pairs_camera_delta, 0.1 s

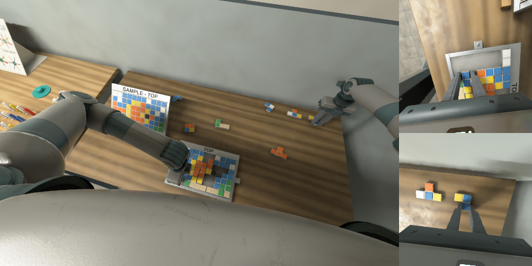R 619 -55 881, 0 47 88, 95 28 -15, 23. L -75 187 737, 0 47 88, 28 -85 45, 30. Base. Head 9 62. Camera 770, 0 -47 -88

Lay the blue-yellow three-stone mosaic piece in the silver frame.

R: position x=-1 y=-9 z=-17 rotation rx=-0.1 ry=-0.8 rz=-1.3 grip=-23 | L: position x=+0 y=-11 z=-15 | base forward=+0 left=+0 turn_left=+0.0
